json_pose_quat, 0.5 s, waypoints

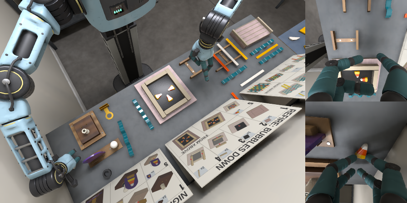R 438 -540 24, -34 -3 -94, 9 -100 0, 17, tips 19 -5 130, 19 28 131, -19 10 131, -19 -10 131. L 405 165 141, 1 0 -100, 100 -3 1, 31, tips 18 53 131, 19 6 119, -19 21 85, -19 92 115. Base. Camera 616 -210 739, -27 16 -95, 55 84 -1
{"right": {"position": [0.438, -0.540, 0.024], "rotation": [0.009, 0.984, 0.045, -0.172], "gripper": 0.017, "thumb": [0.019, -0.005, 0.130], "index": [0.019, 0.028, 0.131], "middle": [-0.019, 0.010, 0.131], "ring": [-0.019, -0.010, 0.131]}, "left": {"position": [0.405, 0.165, 0.141], "rotation": [0.001, 0.717, 0.697, 0.004], "gripper": 0.031, "thumb": [0.018, 0.053, 0.131], "index": [0.019, 0.006, 0.119], "middle": [-0.019, 0.021, 0.085], "ring": [-0.019, 0.092, 0.115]}, "base": [0.000, 0.000, 0.000]}

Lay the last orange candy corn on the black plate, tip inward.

{"right": {"position": [0.442, -0.555, 0.024], "rotation": [0.040, 0.957, 0.233, -0.168], "gripper": 0.018, "thumb": [0.019, -0.005, 0.129]}, "left": {"index": [0.019, 0.007, 0.119]}}
